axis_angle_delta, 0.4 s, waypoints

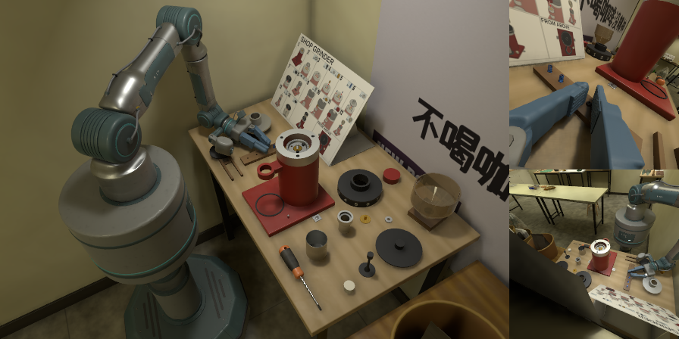R 473 146 30, 59 -77 -25, -78 -62 8, 11. Base. Camera 206 -814 980, 15 67 -73, 94 -32 -10

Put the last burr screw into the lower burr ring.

position: 0.0 0.0 -0.1; rotation: 0.31 0.84 0.45 0.2; gripper: 0.8
base: 0.0 0.0 0.0
